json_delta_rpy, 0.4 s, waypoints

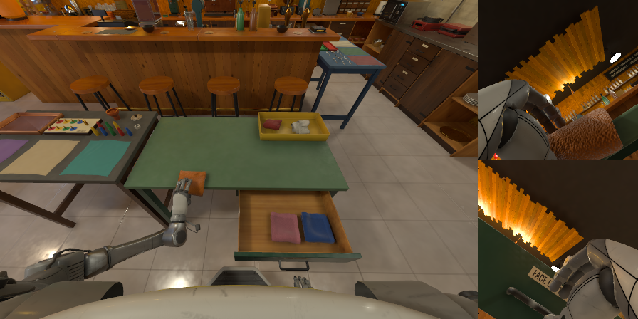R 159 -235 698, 95 0 -33, 33 0 95, 30, tips 15 28 134, 25 74 135, 6 74 135, -11 75 131. L 542 249 812, 92 -1 -39, -39 0 -92, 45, tips 14 -20 134, 25 -81 135, 6 -83 135, -11 -80 131. Base. Head 0 50. Camera 129 0 1516, 64 0 -77, 0 -100 0

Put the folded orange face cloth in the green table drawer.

{"right": {"position": {"x": 0.0, "y": -0.1, "z": -0.1}, "thumb": {"thumb_x": 0.3, "thumb_y": -0.1, "thumb_z": 0.0}, "index": {"index_x": -0.1, "index_y": -0.6, "index_z": 0.0}, "middle": {"middle_x": 0.0, "middle_y": -0.1, "middle_z": 0.0}, "ring": {"ring_x": 0.0, "ring_y": 0.8, "ring_z": 0.0}}, "left": {"position": {"x": -2.6, "y": 0.6, "z": 6.3}, "rotation": {"roll": 0.1, "pitch": 1.3, "yaw": 0.0}, "grip": 0.32, "thumb": {"thumb_x": 1.1, "thumb_y": -4.9, "thumb_z": 0.1}, "index": {"index_x": 0.0, "index_y": 5.9, "index_z": 0.0}, "middle": {"middle_x": 0.0, "middle_y": 6.7, "middle_z": 0.0}, "ring": {"ring_x": 0.0, "ring_y": 4.0, "ring_z": 0.0}}}
